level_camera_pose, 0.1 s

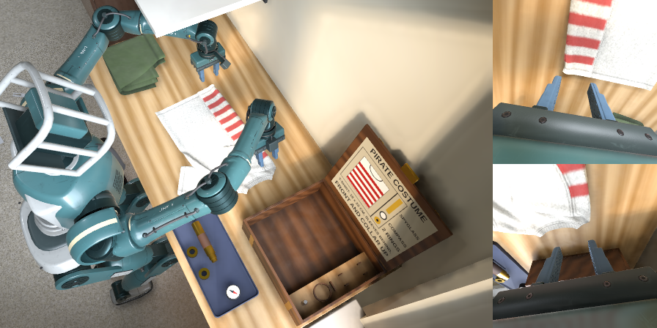R 131 1172 593, 16 95 -26, 84 0 54, 44. L -72 1175 924, 0 100 1, -85 1 -53, 46. Base. Camera 1284, 5 90 44, 100 -5 0
R533793398516595474584500554044 L482794481500600501415501447046 B500500500

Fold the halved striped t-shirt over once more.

R524793397515596477584500554045 L477794478500600501416500446043
